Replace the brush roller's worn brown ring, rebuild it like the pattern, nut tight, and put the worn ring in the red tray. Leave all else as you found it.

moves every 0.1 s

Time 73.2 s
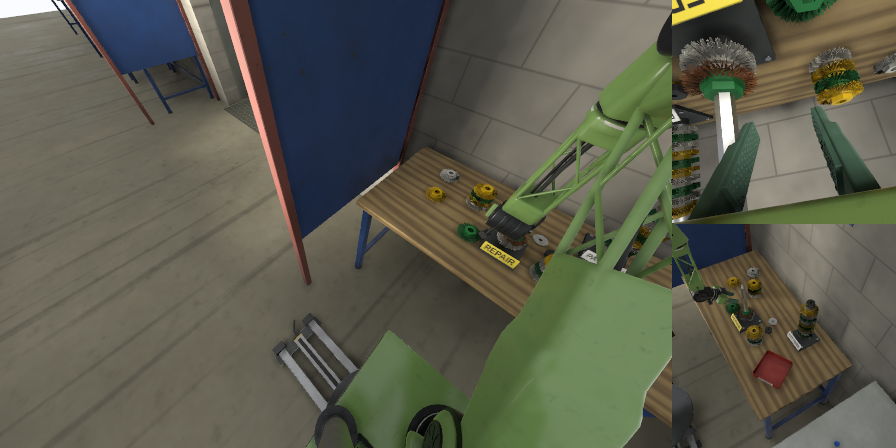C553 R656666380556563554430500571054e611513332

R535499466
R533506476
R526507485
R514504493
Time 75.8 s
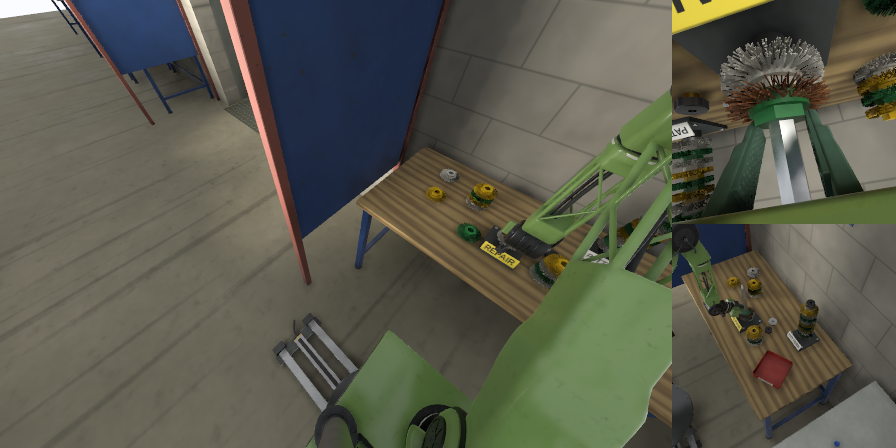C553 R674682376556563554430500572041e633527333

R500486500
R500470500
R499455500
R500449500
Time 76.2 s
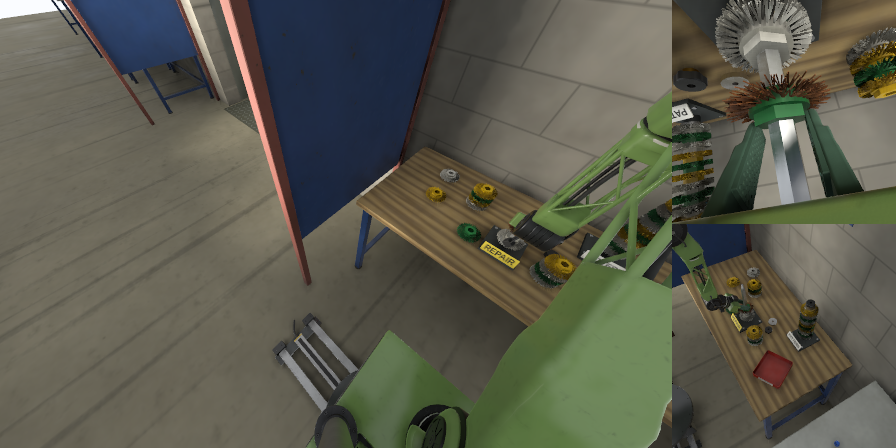C553 R674668376556563554430500572041e627517326

R500444500
R500444500
R500445500
R500444500
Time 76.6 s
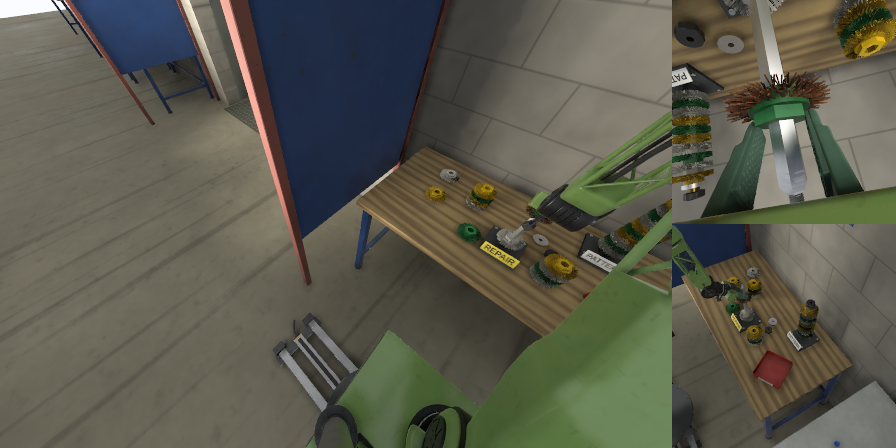C553 R674643376556563554430500572041e615498309

R500444500
R500445500
R500445500
R499448497501501500500
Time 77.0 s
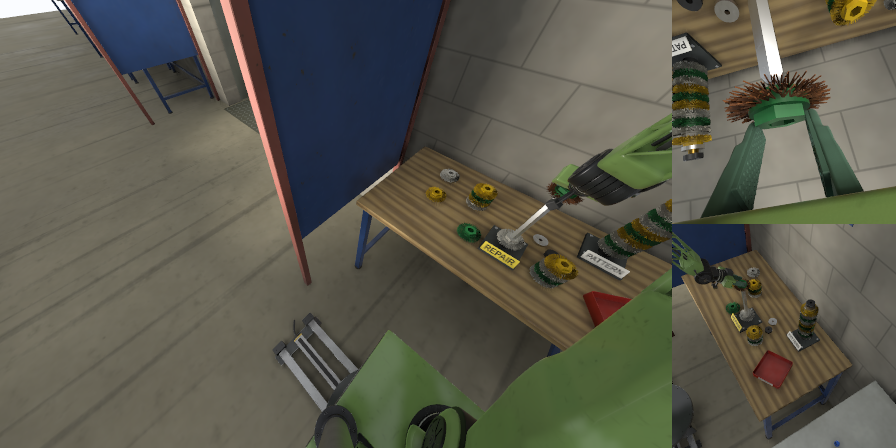C553 R674620376556563554430500572041e603484292

R494464484501505500500
R493485469500509500500
R505509463500512500500
R521525461500513500500
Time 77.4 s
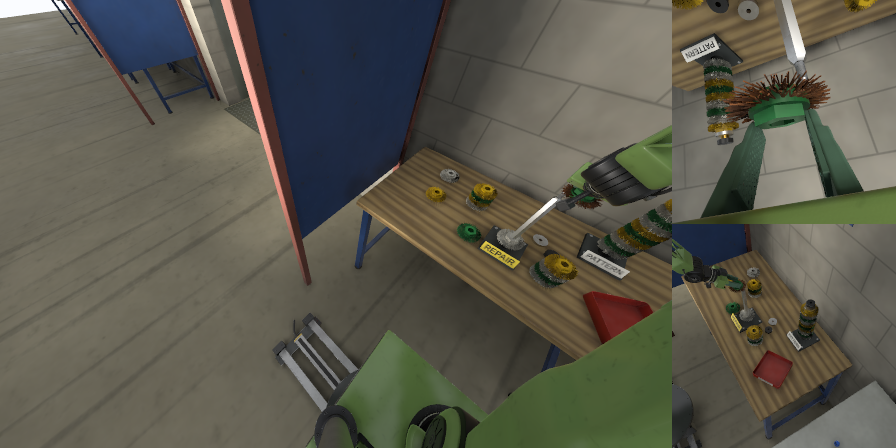C553 R675616363563563546441499581041e597479283

R531533463499513500500
R533533464499513500500
R533533465500513500500
R534534466500513499500
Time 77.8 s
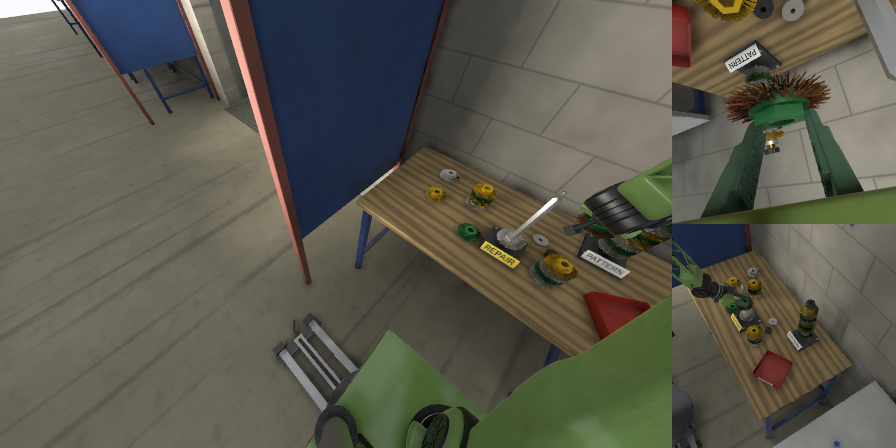C553 R689630347570563534457499590041e609485288

R534532465500512499500
R534532466499512500500
R533532465500513500500
R532532466500513500500
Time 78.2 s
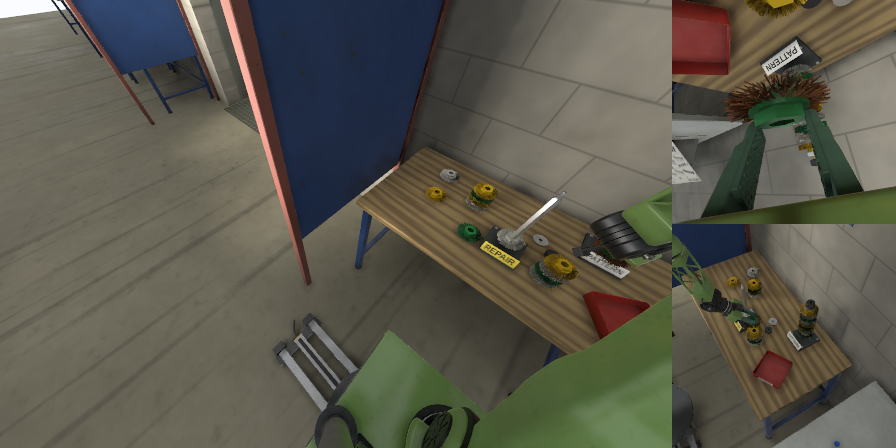C553 R703644332575563520474499597041e626494293

R533532465500512500500
R533532465500512500500
R533532466499512500500
R532532466499512500500
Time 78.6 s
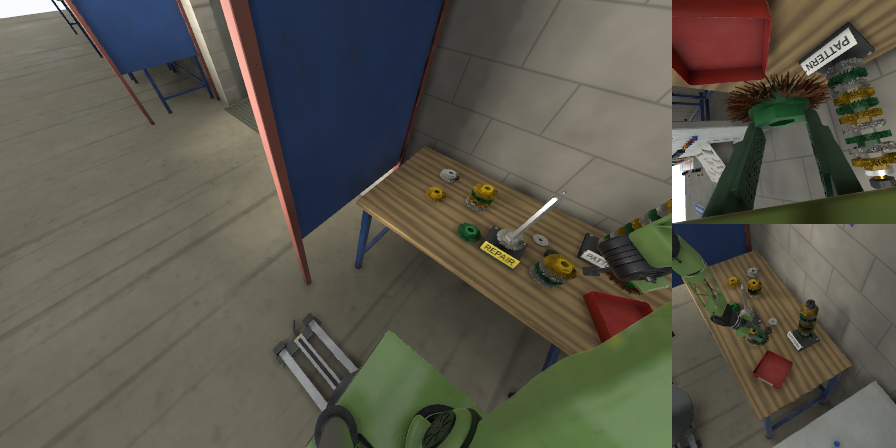C553 R718658317577563506492500600041e643505295

R532532466500512499500
R532532466500512499500
R531532466500512500500
R529530467500511500500
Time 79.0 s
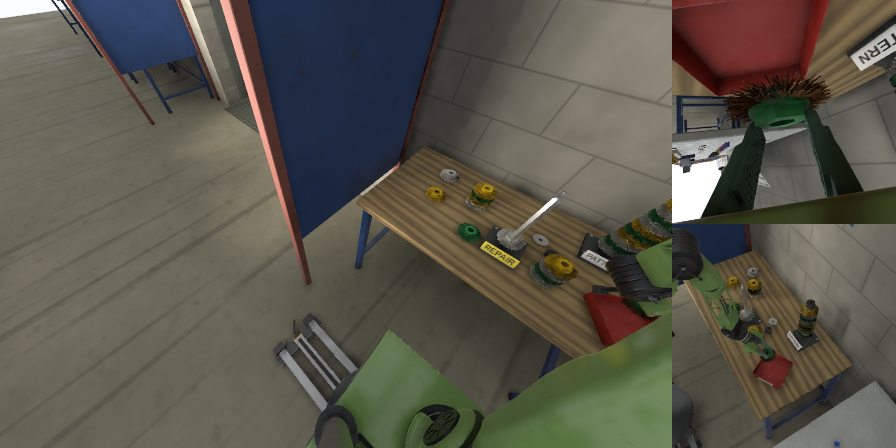C553 R731673302577563492510500599041e660518294

R524524473500509500500
R517518481500507500500
R509508490
hold
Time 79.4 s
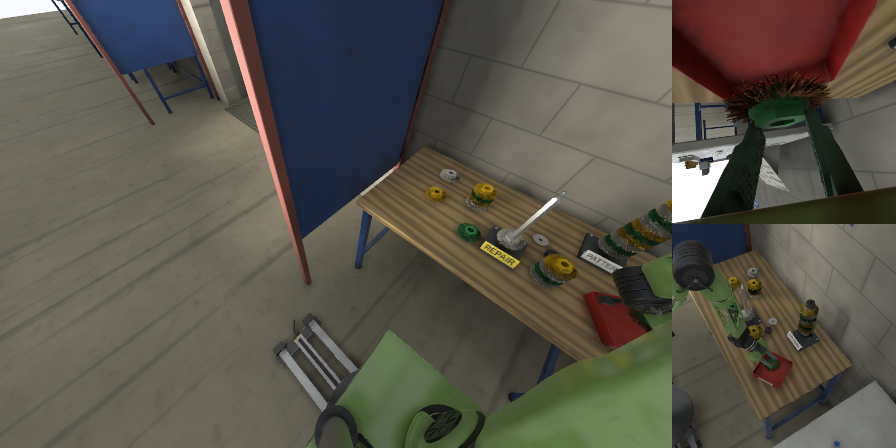C553 R738679295576563486518500598041e669526292

hold
hold
hold
hold
R501513501
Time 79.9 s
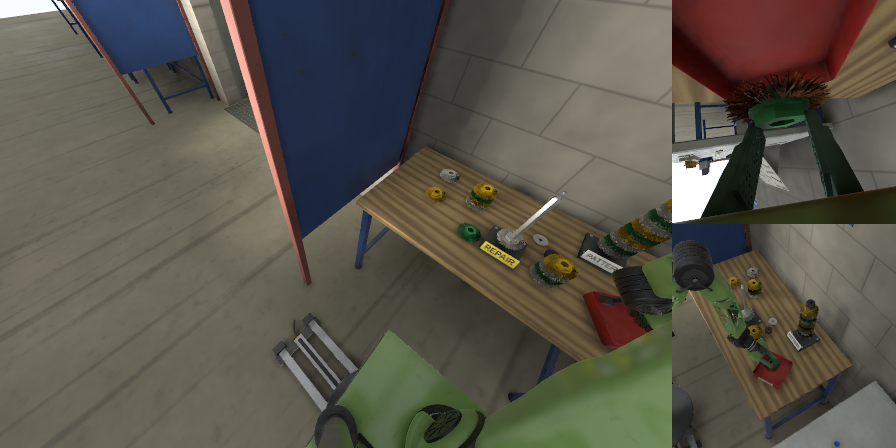C553 R738679295576563486518500598041e669526292

R502526501
R502534501
R500532500
R500529501
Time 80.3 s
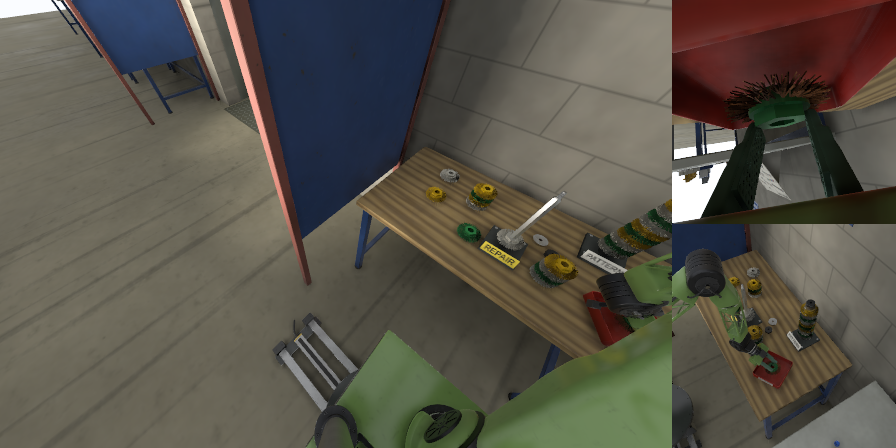C553 R738691295576563486518500598041e677537296

R500523501
R500512500
R500504500500500500513
hold
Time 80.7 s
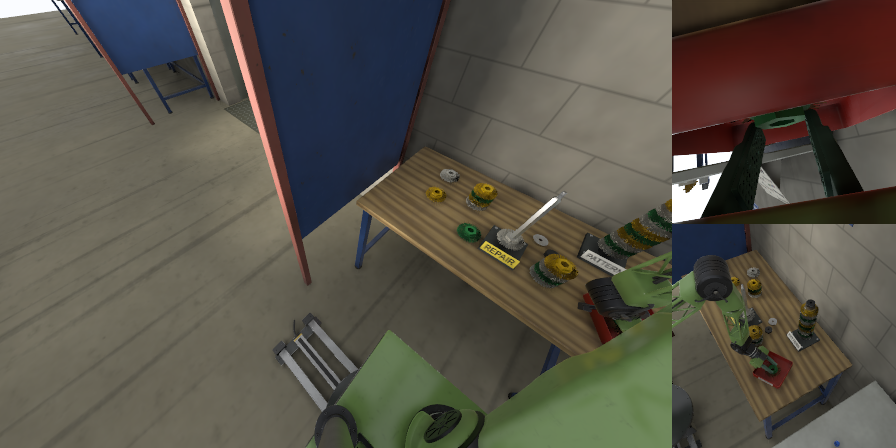C553 R738698295577563486518500598042e680543298

hold
hold
hold
hold
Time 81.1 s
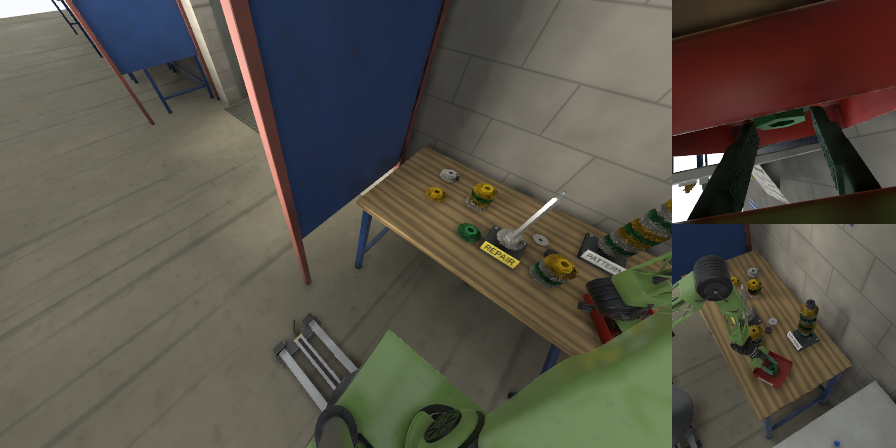C553 R738698295577563486518500598054e680543298

R491490502
R482480506500499500500
R473472515500495500500
R469473523500491500500
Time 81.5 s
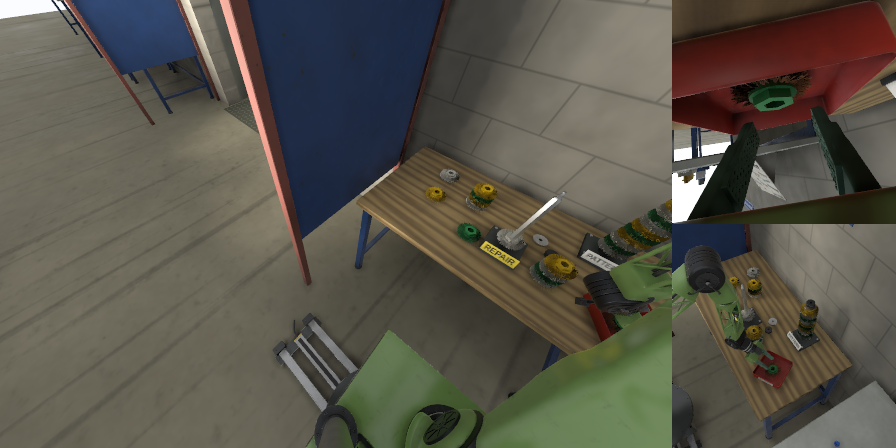C553 R729689300577563490513500599054e673536300

R466473530500488500500
R466475534500486500500
R465476535500485500500
R465477535500484500500
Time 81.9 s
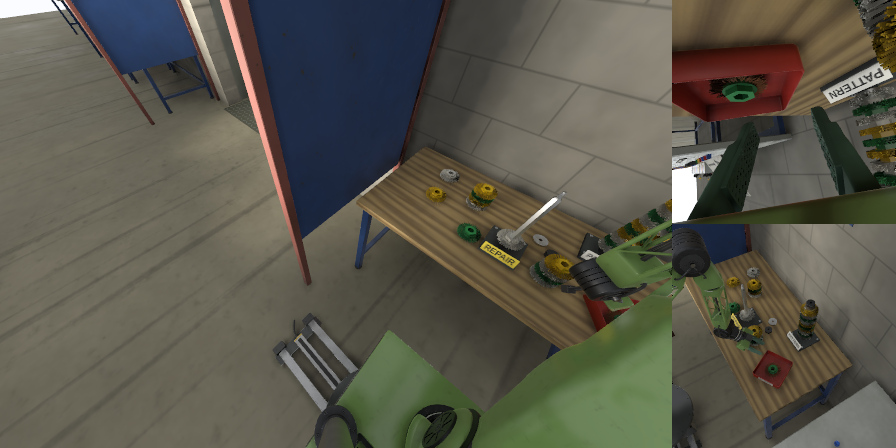C553 R714678314578563507492500600054e659524304

R465477536500484500500
R465478536500484500500
R463481536500484501500
R462484537500484501500
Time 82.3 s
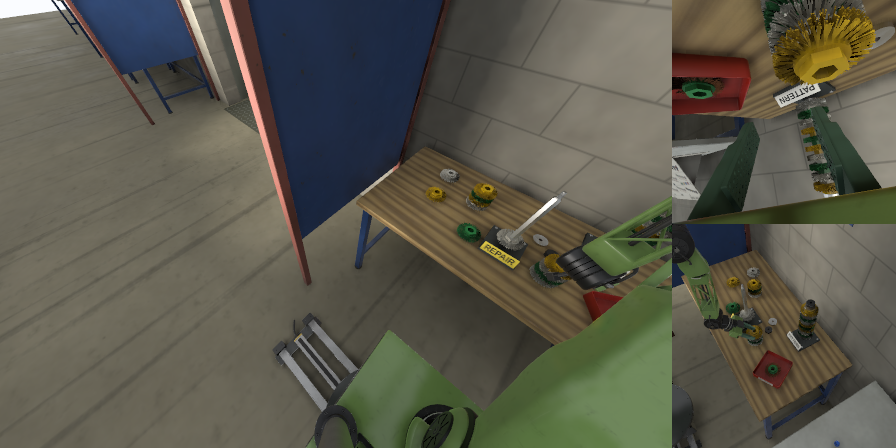C553 R699669330574563524468500595054e646515307

R461488538500484500500
R461493539500483500500
R460499539500483500500
R459503539501483500500
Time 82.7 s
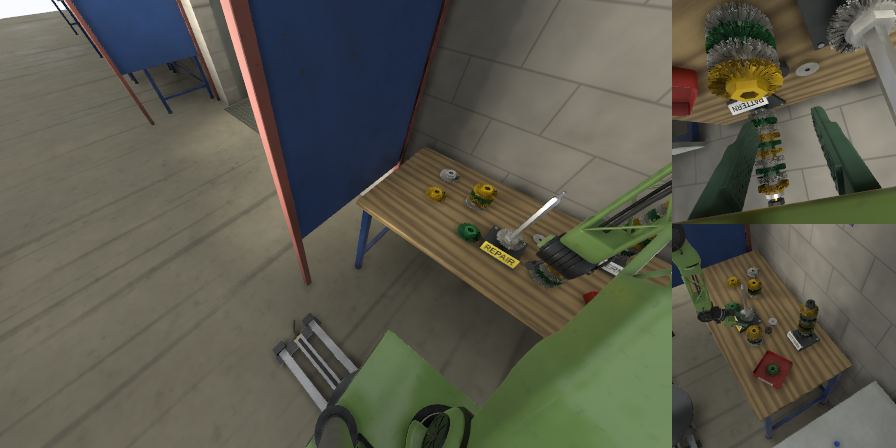C553 R681667347566563542446501584054e635511313

R459508539501483500500
R460512537500483501500
R461516536500484501500
R461519536500484500500
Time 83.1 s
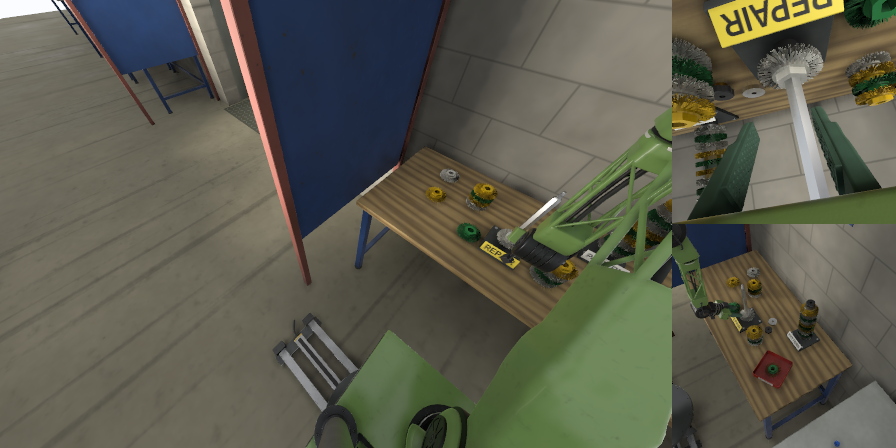C553 R664672363553563556427500569054e629515324

R461521536500484500500
R461520535500485500500
R462519534501485500500
R463519532501485501500
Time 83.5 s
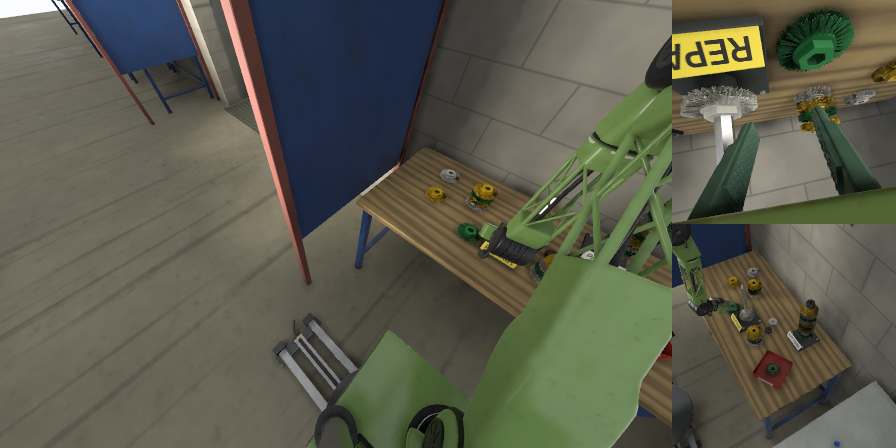C553 R647681378539563567414500550054e624524337

R470516525500488501500
R479511518500491500500
R489506510
hold
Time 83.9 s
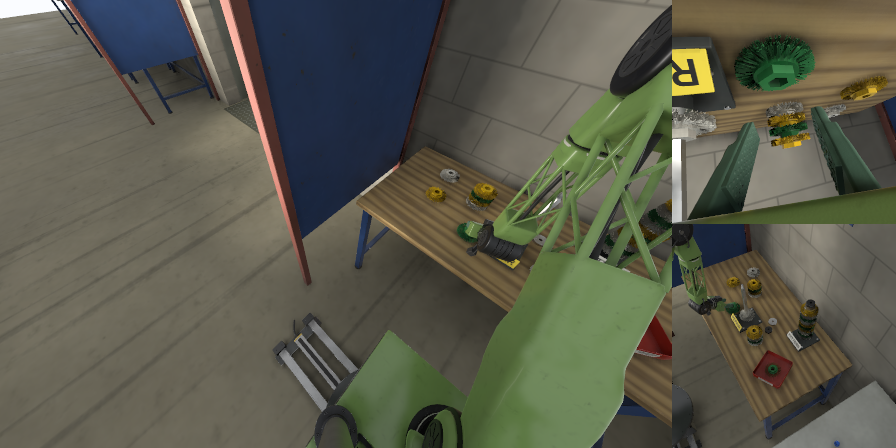C553 R639685385532563571409500541054e621529344

hold
hold
hold
hold
R502508505
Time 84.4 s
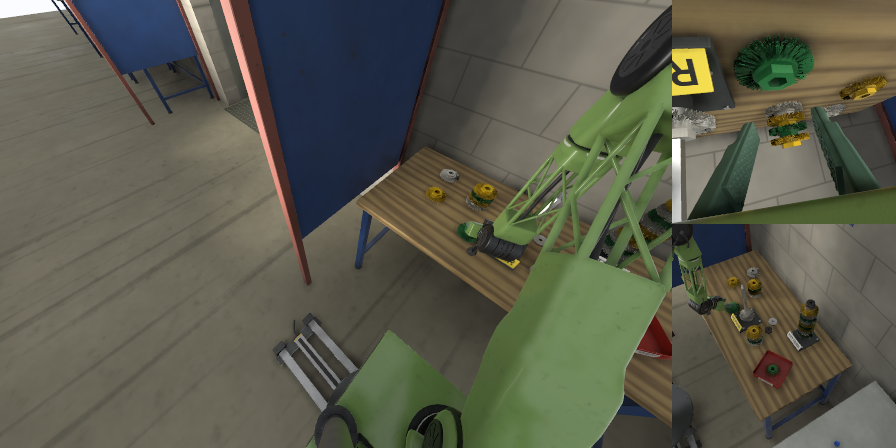C553 R639685385532563571409500541054e621529344

R504517510500499500500
R506525513
R506526512
R505523511
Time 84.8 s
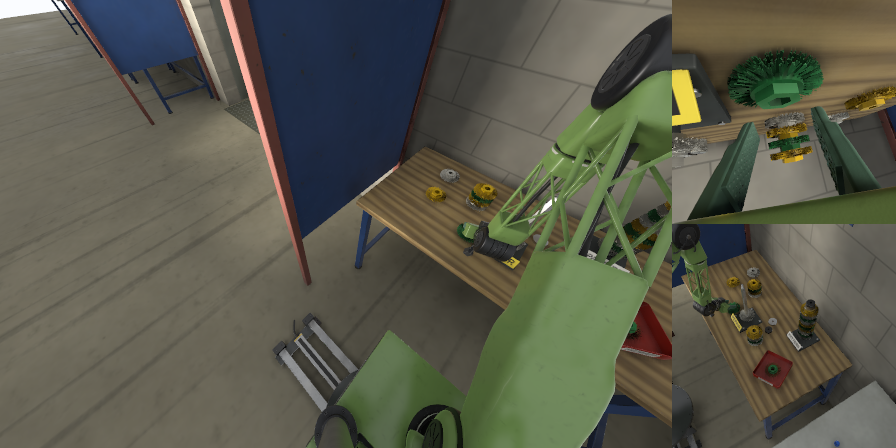C553 R641694390531563571408500540054e624539350

R503517508
R502508504
hold
hold
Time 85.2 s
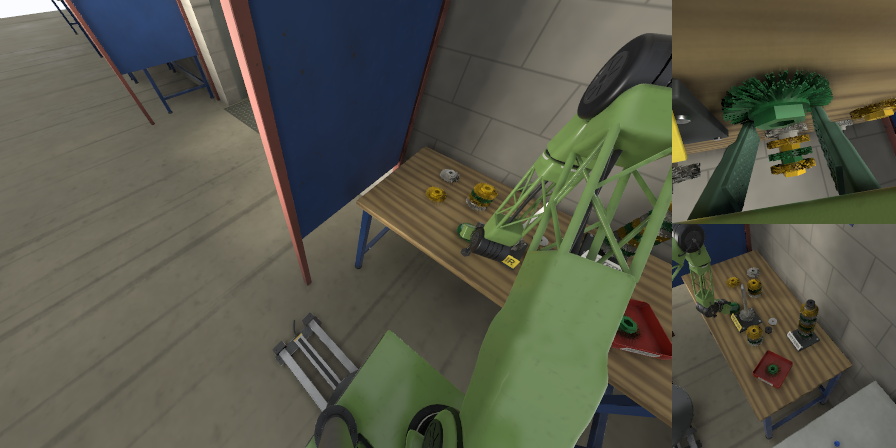C553 R642699392531563571408500540054e625543353

R500500500500499500480
hold
R500500500500500500500
hold
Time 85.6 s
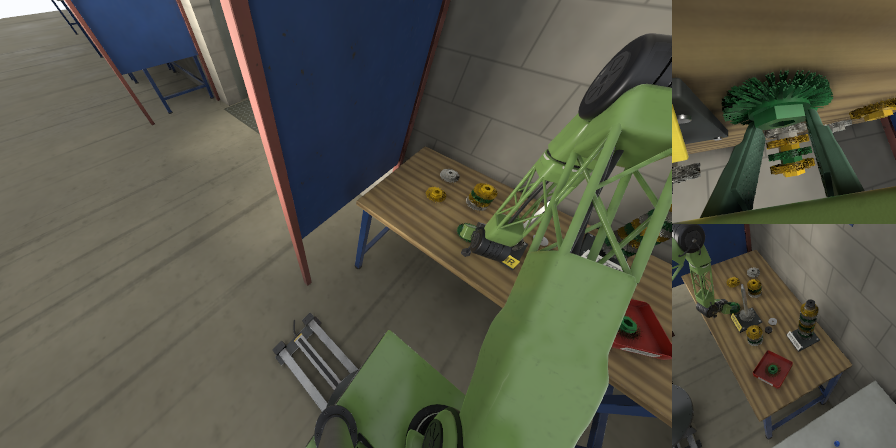C553 R642699392531563571408500540041e626543352

hold
hold
R500487499500500500504
R501473498500501500500
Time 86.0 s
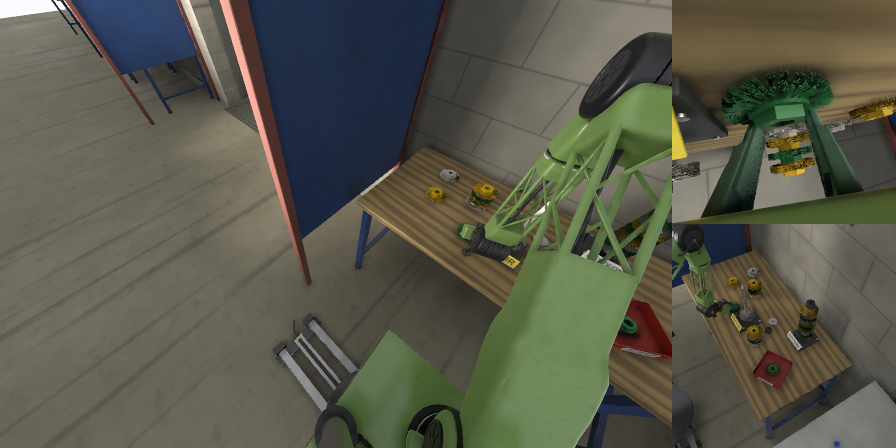C553 R642697392531563571408500540041e625541351

R503459496500502500500
R506454496500504500500
R508449494500505500500
R509449493500506500500
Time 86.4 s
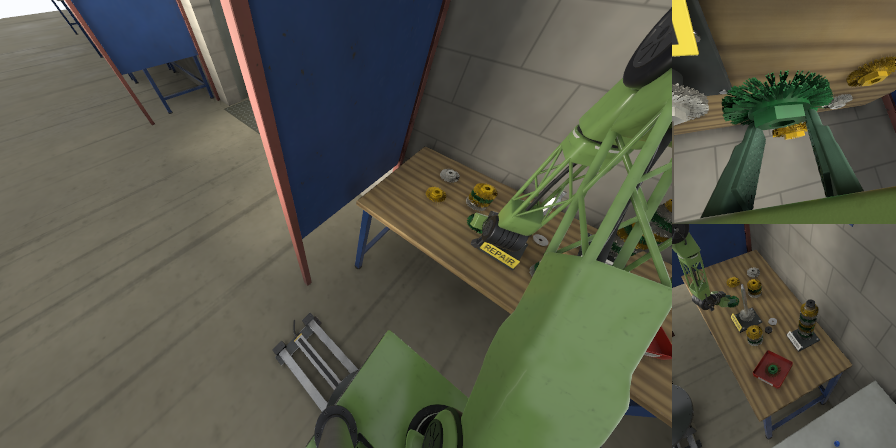C553 R644678390534563570410500544041e618522338

R510450492500506500500
R509450492500506500500
R509450492500506500500
R509450492500506500500
